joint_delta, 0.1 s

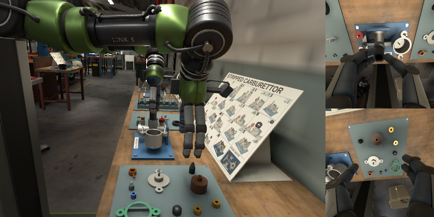R joints 14 4 89 40 -101 81, 481 -248 147, 0 0 -100, 0 -100 0, 99, tips 0 -59 145, 12 57 147, -12 57 147. L joints -22 -3 95 39 -81 103, 409 14 135, 1 0 -100, -12 -99 0, 17, tips 0 18 145, 12 -16 147, -12 -17 146. Torso joints 826. Base. Camera 388 -641 331, 8 96 -28, 100 -7 6

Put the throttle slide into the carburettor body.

R500500500500500500501t500500500i500500499m500500499 L499501494500505497486t500493497i500507498m500506498 B500500500
